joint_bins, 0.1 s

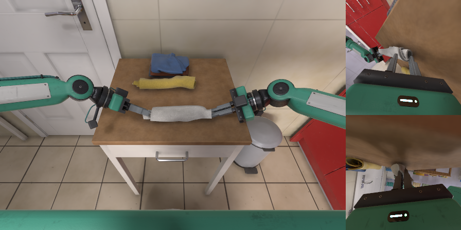R joints 66 63 -83 113 132 -41 89, 502 -144 832, 1 88 -47, -94 -15 -30, 5. L joints 88 57 -107 117 125 -29 169, 504 102 837, 5 -82 -57, 68 45 -58, 32. Torso joints 516. Base. Head 0 52. Camera 130 0 1300, 61 0 -79, 0 -100 0

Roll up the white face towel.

128 128 128 128 128 128 128 0 128 130 129 128 129 126 126 74 128 128 128 128 128 128
